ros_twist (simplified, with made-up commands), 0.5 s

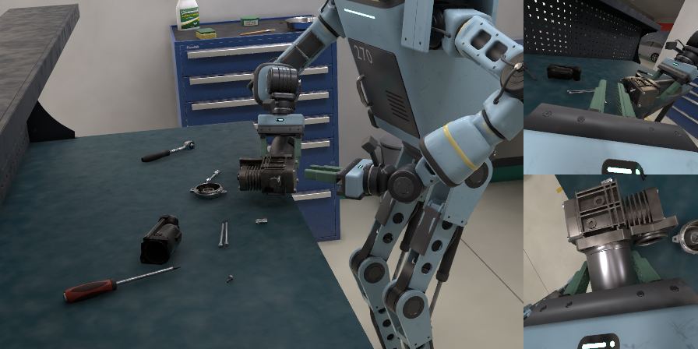R 389 59 80, 21 40 -89, 88 -47 0, 70. L 404 312 143, 71 -70 0, -70 -71 -2, 18. Base. Camera 969 1721 697, -29 -89 -34, -95 32 -5

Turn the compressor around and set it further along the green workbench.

right_twist: {linear: {x: 0.000, y: 0.008, z: 0.001}, angular: {x: 0.01, y: -0.01, z: -1.11}}
right_gripper: {position: 0.060}
left_twist: {linear: {x: 0.000, y: 0.000, z: 0.000}, angular: {x: 0.00, y: 0.00, z: 0.00}}
left_gripper: {position: 0.018}
cmd_vel: {linear: {x: 0.000, y: 0.000}, angular: {z: 0.000}}
